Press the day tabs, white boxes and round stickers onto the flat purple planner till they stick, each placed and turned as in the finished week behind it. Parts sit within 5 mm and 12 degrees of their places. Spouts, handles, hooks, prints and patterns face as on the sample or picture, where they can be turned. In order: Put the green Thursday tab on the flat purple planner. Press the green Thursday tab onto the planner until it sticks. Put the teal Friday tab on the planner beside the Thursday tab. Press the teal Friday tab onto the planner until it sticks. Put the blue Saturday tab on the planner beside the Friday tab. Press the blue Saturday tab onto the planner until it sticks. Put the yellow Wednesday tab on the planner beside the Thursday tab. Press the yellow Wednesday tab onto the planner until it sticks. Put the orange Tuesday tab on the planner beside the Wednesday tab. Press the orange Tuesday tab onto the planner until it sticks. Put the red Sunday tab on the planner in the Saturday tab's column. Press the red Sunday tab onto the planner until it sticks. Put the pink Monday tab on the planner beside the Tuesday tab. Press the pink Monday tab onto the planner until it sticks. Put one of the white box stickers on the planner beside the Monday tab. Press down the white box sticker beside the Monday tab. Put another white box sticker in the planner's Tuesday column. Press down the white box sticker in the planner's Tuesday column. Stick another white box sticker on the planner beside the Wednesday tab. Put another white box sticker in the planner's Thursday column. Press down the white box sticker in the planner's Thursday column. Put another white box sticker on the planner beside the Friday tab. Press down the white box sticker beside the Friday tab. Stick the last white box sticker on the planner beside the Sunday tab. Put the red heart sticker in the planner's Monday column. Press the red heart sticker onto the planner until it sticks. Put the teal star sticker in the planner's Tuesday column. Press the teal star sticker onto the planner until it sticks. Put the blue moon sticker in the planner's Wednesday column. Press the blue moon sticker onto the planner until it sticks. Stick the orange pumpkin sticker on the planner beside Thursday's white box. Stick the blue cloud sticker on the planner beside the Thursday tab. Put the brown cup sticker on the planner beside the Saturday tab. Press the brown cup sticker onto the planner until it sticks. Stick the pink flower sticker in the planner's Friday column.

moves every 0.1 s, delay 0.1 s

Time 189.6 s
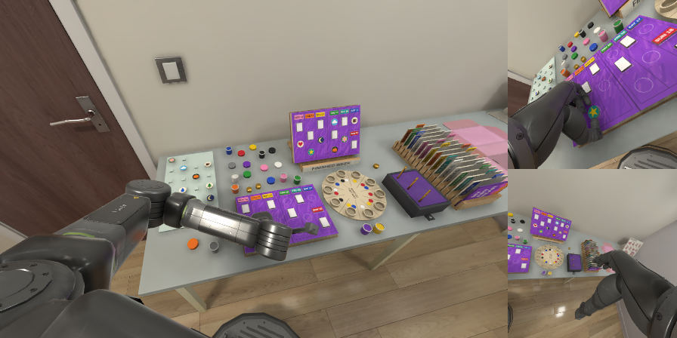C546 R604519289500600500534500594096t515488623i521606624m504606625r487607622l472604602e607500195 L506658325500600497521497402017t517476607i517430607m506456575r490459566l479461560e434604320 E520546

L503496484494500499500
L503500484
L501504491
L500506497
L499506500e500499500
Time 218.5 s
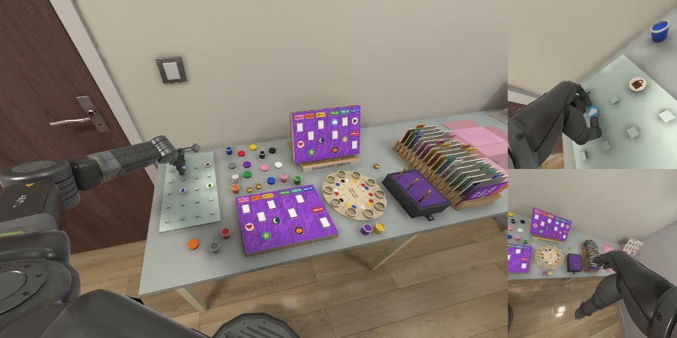C546 R605519290500600500534500594096t515488623i521606624m504606625r487607622l472604602e608500194 L422662401501600498521498402012t517473606i517434607m506457572r490460564l478460558e396582313 E520546

Lm500500501r499500500l501500500
Lm500500501r500500501l501500500
L500498500t500498500m500500499r500500499l500500499
L500497499i500501500m500500498r500500498l500500499
L500496499l500500498
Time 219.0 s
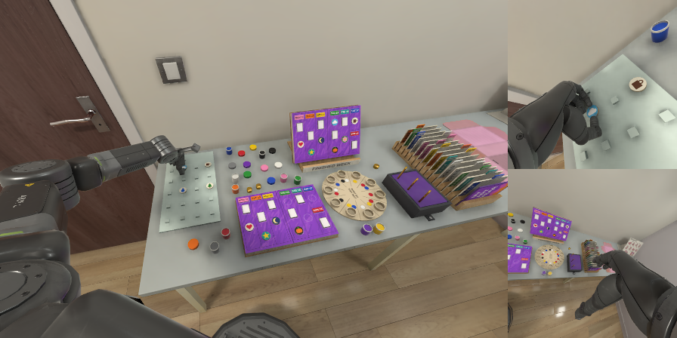C546 R605519290500600500534500594096t515488623i521606624m504606625r487607622l472604602e608500194 L422662401501600498521498402010t517471606i517435608m506457573r490460565l479461558e396582313 E520546

L501494500m500500498
L501492500
L501490500
L500489500
L500491500m500500501l500500501
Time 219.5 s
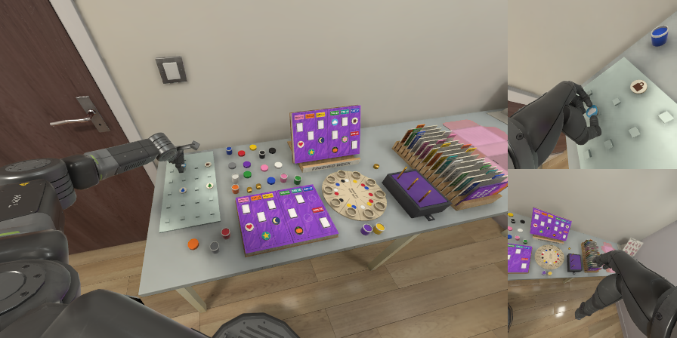C546 R605519290500600500534500594096t515488623i521606624m504606625r487607622l472604602e608500194 L422659401501600498521498402009t517470606i518436608m507457571r490460563l479461557e395581312 E520546

Lr500500501
hold
Lm500500501
hold
L502497499r500500501
L505492498l501500501
L514489494
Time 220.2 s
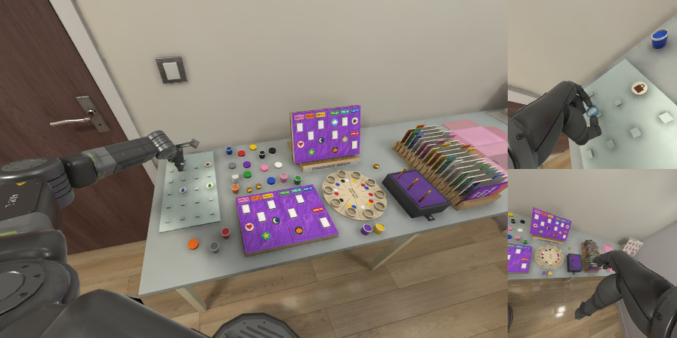C546 R605519290500600500534500594096t515488623i521606624m504606625r487607622l472604602e608500194 L422657401501600498521498402009t517470606i518436608m507457572r490460564l478461558e394580312 E520546

L528490489m500500501
L542494483
L552497479e509503507
L555499477
L558500476
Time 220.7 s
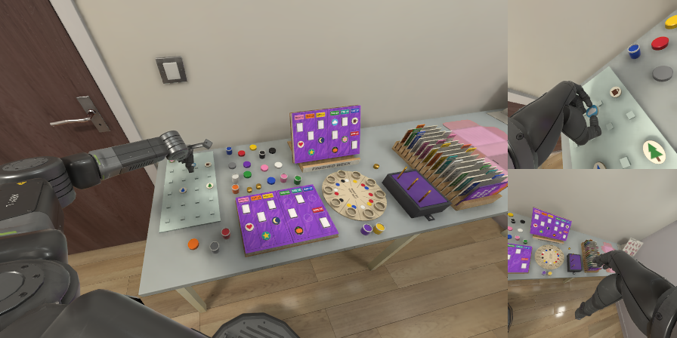C546 R605519290500600500534500594096t515488623i521606624m504606625r487607622l472604602e608500194 L440653394501600498521498402009t517470606i518436608m507457573r490460565l479461559e397580314 E520546

L557500476
L557500476
L556500476e527511514
L556500476e529510514
L557499477e534511514
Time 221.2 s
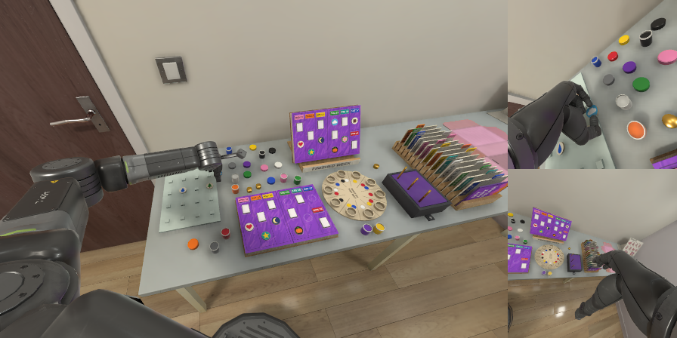C546 R605519290500600500534500594096t515488623i521606624m504606625r487607622l472604602e607500194 L468654382500600498521498402009t517470606i518436608m507457573r490460565l479461559e408586320 E520546

L557499477e537513513
L556499477
L556500477
L555499477
L556500476e548510506
